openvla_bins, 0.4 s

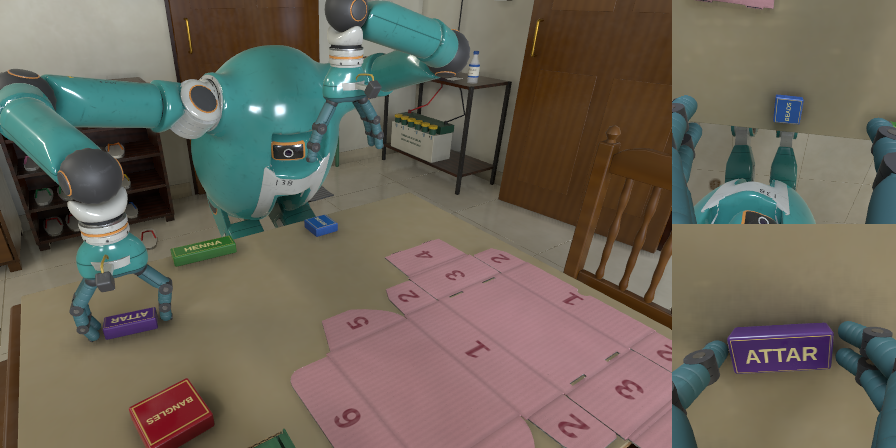R -318 146 685, -1 89 46, -94 15 -31, 85, tips 0 -53 146, 12 49 147, -12 49 147. L 18 -146 844, 0 89 46, -82 27 -51, 126, tips 0 75 145, 12 -74 147, -12 -74 147. Base. Camera 475, 0 -89 -46

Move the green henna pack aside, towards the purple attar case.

128 122 125 128 128 128 176 128 130 128 128 128 128 128 128 128 128 128 128 128 128 128 255 128 128 128 128 128 128 128 128 128 128 128 128
